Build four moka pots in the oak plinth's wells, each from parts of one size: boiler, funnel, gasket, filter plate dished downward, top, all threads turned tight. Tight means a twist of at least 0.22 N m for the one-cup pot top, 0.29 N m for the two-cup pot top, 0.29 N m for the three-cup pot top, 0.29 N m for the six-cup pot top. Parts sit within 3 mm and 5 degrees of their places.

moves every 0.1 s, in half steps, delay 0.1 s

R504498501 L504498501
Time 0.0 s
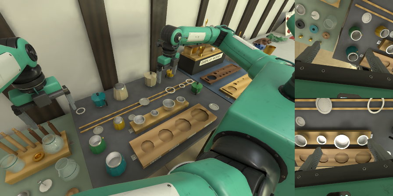C542 R526602399501600500573499568110e604562446 L423587321499600501573500568110e460521235

B498505496
B494516486
R501498496 L501498496 B489531473
B485543464
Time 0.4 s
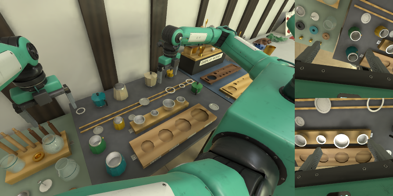C542 R528602397501600500576500565110e607562440 L422587324499600500576501565110e454521235

B483549460
B484548461
B487539467
B491526477
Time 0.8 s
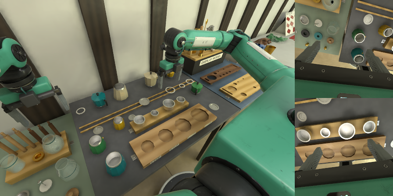C542 R528601383501600500583499556110e613562420 L414588323500600501582500557110e438521233

hold
hold
hold
hold
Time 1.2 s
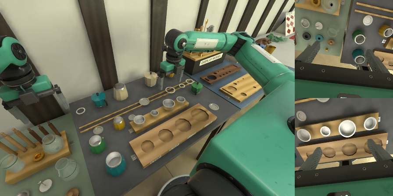C542 R530602384501600500584500555110e615562417 L415587325499600500583500555110e436521234

hold
hold
hold
hold
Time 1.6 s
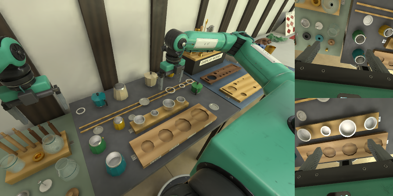C542 R529602383501600500584499555110e614562417 L414587324500600501583500555110e436521233

hold
hold
hold
hold
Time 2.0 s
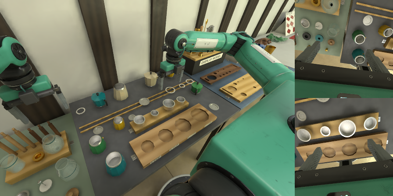C542 R529602383501600500584499555110e614562417 L414587324500600501583500555110e436521233

L501496494
L498492490502498500500
L494490485504496501500
L493488483506496501500
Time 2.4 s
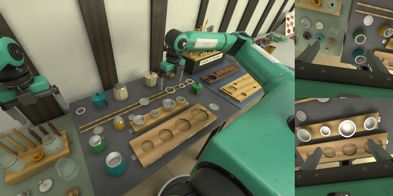C542 R529602383501600500584499555110e614562417 L413587323499600502583499556110e436522231

L491488478506496501500
L490486476506494501500e504504474
L490486472506494501500
L490486470508494501500
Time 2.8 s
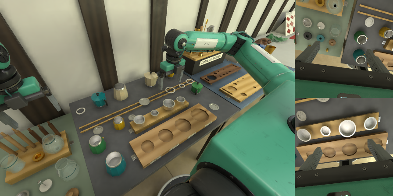C542 R529602383501600500584499555110e614562417 L411585318499600506581497559110e436524226

L487488466510492502500
L487488466510492502500e504520458
L489488466510492500500e504520458
L491490466512494500500e503528456
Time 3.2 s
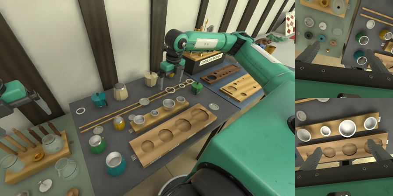C542 R529602383501600500584499555110e614562417 L407582311498599514577493564110e437530214

L493494467514494500500e501538454
L497498469514494498500e501544458
L498498473514494498500
L501502480514496498500
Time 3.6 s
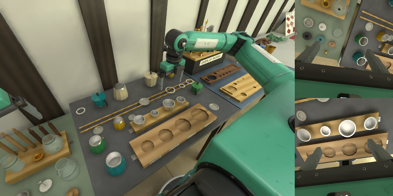C542 R529602383501600500584499555110e614562417 L406582305498597524574486565110e437537205

L504504484515496496500e497558469
L508508489515496494500e496560473
L513512496516496490500e493564481
L518518501514498488500e492566487
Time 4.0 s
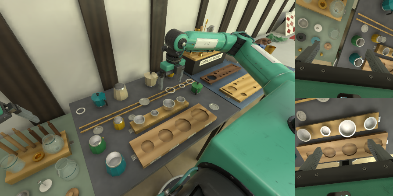C542 R529602383501600500584499555110e614562417 L406584302501593536571474565110e436554197

L523524508512498486500e488570498
L530528513511498481500e487570504
L537532520507500479500e481570515
L545532525504502476500e480572527
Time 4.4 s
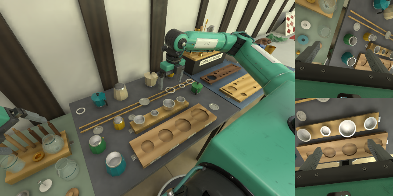C542 R529602383501600500584499555110e614562417 L411589304511589543567461564110e435565196

L550532532502504476500e476574539
L555530539500506476500e474570549
L560524546497510477500e472562560
L565514553497512479500e473556567
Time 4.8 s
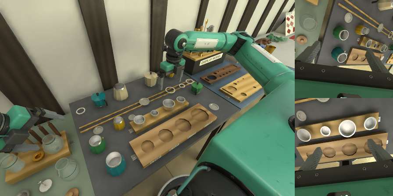C542 R529602383501600500584499555110e614562417 L421596312528586543561449561110e431579203

L569506553495514481500e475544571
L573502552492516485500e476532577
L575498552492516489500e477522581
L577492552489518490500e477506583
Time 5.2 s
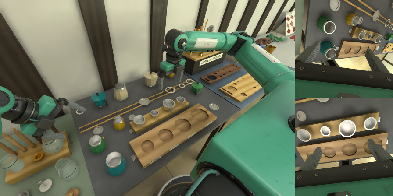C542 R529602383501600500584499555110e614562417 L435598324543583536560444557110e425588217

L576488548489518494500e479496584
L574484544488518498500e483488584
L571482539488518502500e487482585
L565482536487518506500e489474581
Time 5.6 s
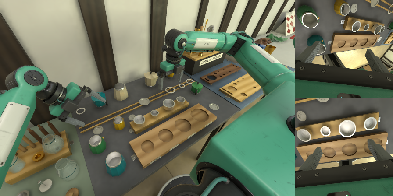C542 R529602383501600500584499555110e614562417 L451596334550584522566447554110e421587235

L555484535488514510500e494468580
L545486535488512512500e497460574
L533488537490510515500e499454569
L520490538491506517500e502452565
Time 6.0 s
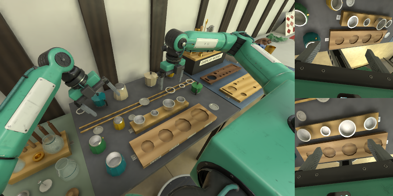C542 R529602383501600500584499555110e614562417 L461593342545589508575457551110e419580251

Re500500500 L510492540493504519500e505450557
L500496538495502521500e508450552
L490496539497500522500e510448542
L484492538497498522500e512446540
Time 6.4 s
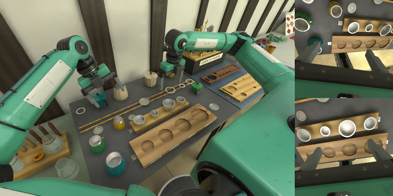C542 R529602383501600500584499555110e614562417 L462592351532595502581471551110e420569263

L478492535499498522500e513448534
L477492531499498522500e513454530
L476490527499498520500e512460524
L476488523499498518500e513462522
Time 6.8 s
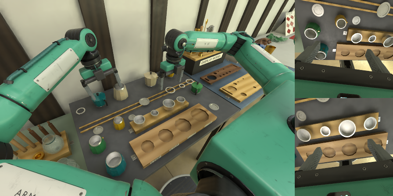C542 R529602383501600500584499555110e614562417 L456591359515599500584487553110e423556272

L477488519500496516500e513466522
L479490517500496516500e512470516
L482490513500498514500e510476514
L487490508500498510500e508480511
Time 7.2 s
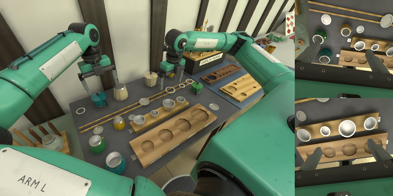C542 R529602383501600500584499555110e614562417 L451589363504600500584497555110e425549275

L491492505501498508500e507484509
L493494503
L498496502500500502500
hold
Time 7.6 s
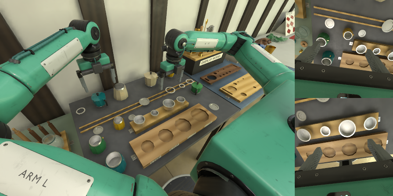C542 R529602383501600500584499555110e614562417 L450588364501600500583499555110e426547275

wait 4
L505496497
hold
hold
hold
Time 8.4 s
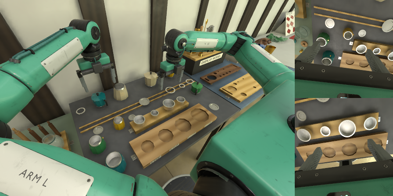C542 R529602383501600500584499555110e614562417 L450587364500600500583500555110e426547275

L505512523500500500475
L506528552
L508542578500500502500
L510548591e530516582
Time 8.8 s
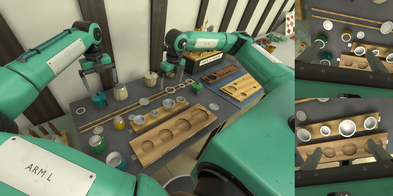C542 R529602383501600500584499555110e614562417 L450590369501600500583500555110e427548280

L512552595e537518589
L512552595e541524587
L510554593e547528590
L510554595
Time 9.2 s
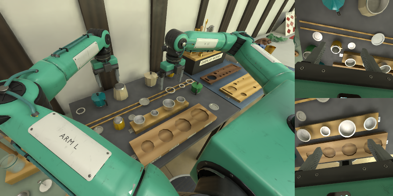C542 R529602383501600500584499555110e614562417 L452601389500600499583500555085e434552298

L510556595
L510558593
L508560590
L509562584
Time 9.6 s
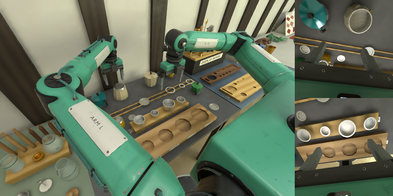C542 R529602383501600500584499555110e614562417 L453614410500600499583500555085e446559317

L507554562504500503500
L504544537
L501532516
L501522504
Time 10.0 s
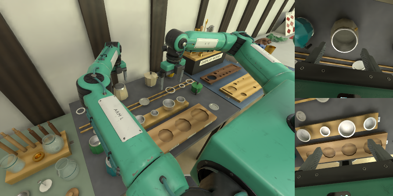C542 R530602384501600500584499555110e614562417 L454626424500600499583501556085e460568330

L500510498
hold
hold
hold
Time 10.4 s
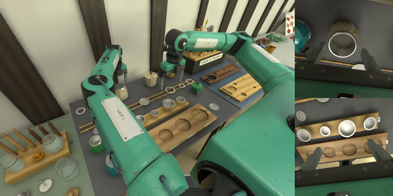C542 R529602383501600500584499555110e614562417 L454629425499600500583500555085e461570331

hold
hold
L499496494
hold
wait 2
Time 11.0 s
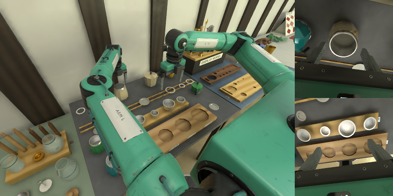C542 R529602383501600500584499555110e614562417 L454629424499600500583500556085e461570331

L501510496
L499520496
L497524495
L499520496e509508505
L501512496
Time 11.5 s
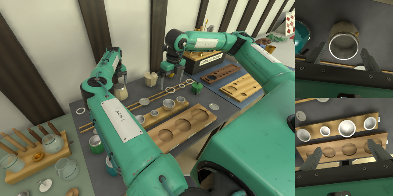C542 R529602383501600500584499555110e614562417 L454633424500600500583500556085e460572331

L503502496
hold
hold
L501498496500500500460
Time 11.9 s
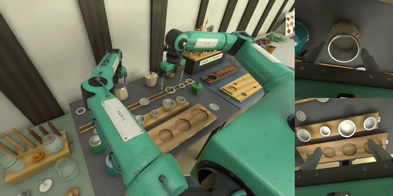C542 R529602383501600500584499555110e614562417 L454635424499600500583500555085e460572331

L501498496500500500460
L501498496500500500460
L501498496500500500490
R504498499500502500500 L501496496500500500490
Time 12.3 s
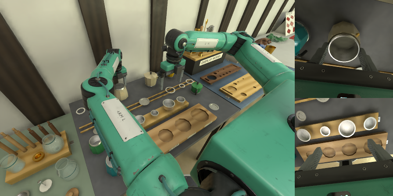C542 R529602383501600500584499555110e614562417 L454635424500600500583500555072e460572331

R528492504500510500500 L501484496500500500490
R557488511500518500500 L503468496
R587482515500526500500 L520450491
R602480520502532500500 L541438482
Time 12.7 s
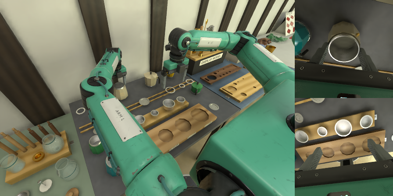C542 R535601385501600500587499549110e620562417 L454632424500600500583500555072e460571331

R608480521502534500500 L565436472
R606480521500534500500 L585446463e483464481
R606480522498536500500 L597456460500498498500e488464484
R606482522500536498500 L601462459
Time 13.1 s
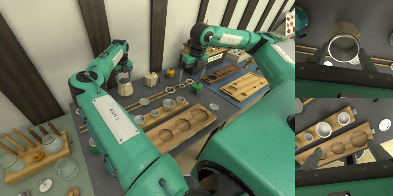C542 R557597390500600500597500526110e644562415 L467620419499600500583501555072e456563326

R606482522500534498500e609502460 L604468457
R604482522500534500500 L606474456500498500500
R604484520500534500500 L606476458
R606486521500534500500 L608478458e519482511
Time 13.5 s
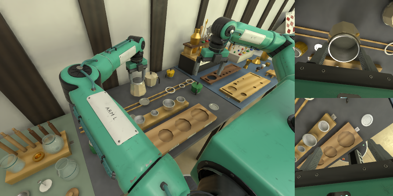C542 R580593395500600500600500500110e669563407 L489614411499600500582500557072e454557324

R606486522500536498500 L606482458e524484516
R606486522500536498500 L604484457498498500500e528484516
R606488522500534498500 L606486456e531484519
R604492520500534500500 L606488456500498498500e535486522
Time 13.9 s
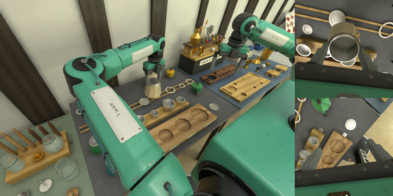C542 R606590402500600500596500471110e694568388 L514610401499600500582501558072e460551327

R604496520500534500500 L606490458e539490524
R600502520500534498500 L606492458500498500500e546490527
R578512516500526498500 L606496456e552486528
R551518510502516498500 L604500455
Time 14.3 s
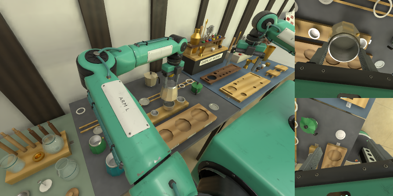C542 R628591407500600499586500448110e707573373 L538608393499600500581501559072e469548333

R524512504502508498500 L604504457
R506502499 L604508457500498498500
R498498498500500500500 L602518457
L595526460500498500500e568506529
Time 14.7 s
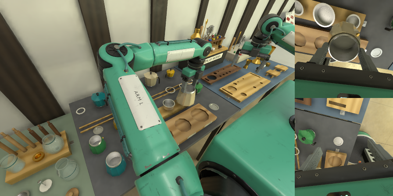C542 R633593408500600500583500444110e709574370 L558610385500600500581500559072e479548337

L574536469e557508523
L545542481
L518548489
L503548494
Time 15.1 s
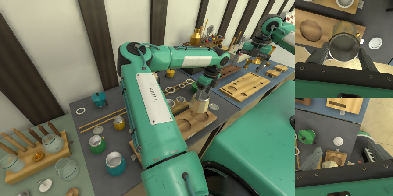C542 R633593408500600500583500444110e709574370 L575619379499600500580501560072e490551343

L499530496
R501498496
hold
L498496498
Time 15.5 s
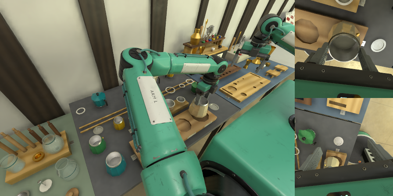C542 R632593408500600500583500444110e709574370 L574625379500600500580500560072e490554343

hold
hold
R499496496 L498498498
R497496495 L498498500
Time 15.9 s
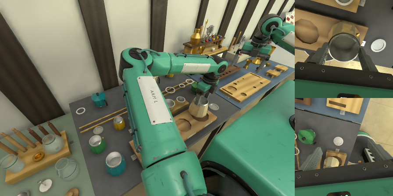C542 R632593408500600500583500444110e709574370 L574625379500600500580500560072e490554343

R497496495
hold
hold
L511502479509498507500
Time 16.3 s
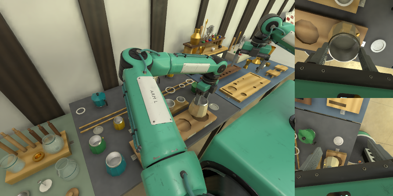C542 R632593408500600500583500444110e709574370 L574625379500600500580500560072e490554343

L522508465516498513500
L521510469513498510500
L511510481
L504508490
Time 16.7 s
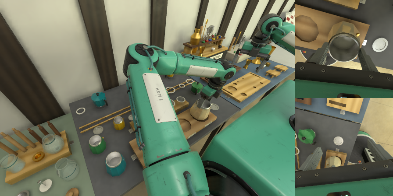C542 R632593407500600500583500444110e709574370 L578627375493600507579501561072e495551344

L501504492498500498500
L498502498493500495500
L495504503489500492500
L493508505491500493500
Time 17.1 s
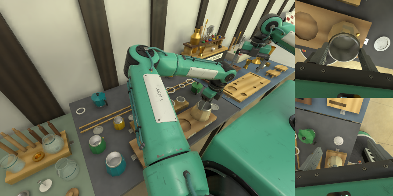C542 R632593408500600500583500444110e709574370 L578629374496600503579501561072e494554344

L493514503495500495513e494514501
hold
hold
hold
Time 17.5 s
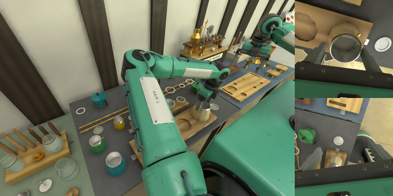C542 R632593407500600500583500444110e709574370 L577630375499600500579500561085e492555344

R496500497500500500475 L500502500
R471506491 L500484498
R442512485 L496466497500500502475
R414520479 L475458494
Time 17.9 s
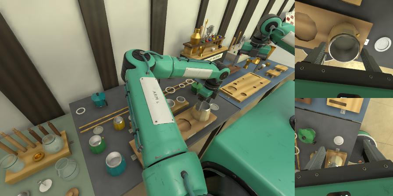C542 R630594407500600500583500444085e708574372 L577629375499600500579501561085e492555344

R398524476 L449464490500500500500
R393526475 L419474487
R393526475e430484574 L399482486e415488462
R393528473e422484573 L389488485e406488453
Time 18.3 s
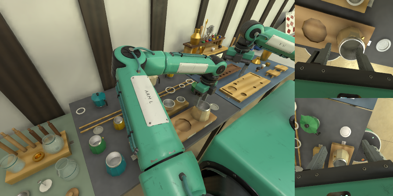C542 R607600402500600500583500444085e692570390 L564622374499600500579501561060e477550337

R395528476e414488572 L391494483
R395530476e406490568 L391498483
R395530476e403494564 L389500485
R395530476 L389502485500500500500
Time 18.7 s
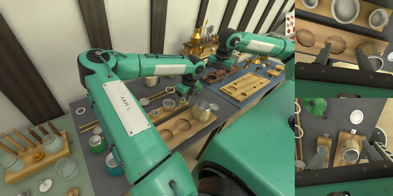C542 R585606397501600500583500444085e672567405 L541621371499600500579501561060e459550326

R395532474 L389504485
R395534476 L389506483
R396534476 L391508483
R398536476 L391508485500500500500e438510428
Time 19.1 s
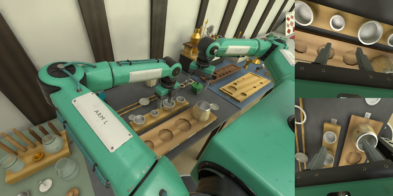C542 R562614392501600500583500444085e648569415 L517622368499600500579500561060e442553310

R398538476500500502500 L391510485e446510429
R400542476 L391510483e451514428
R406546477 L391514483e454518428
R430544483 L391516485e460520431
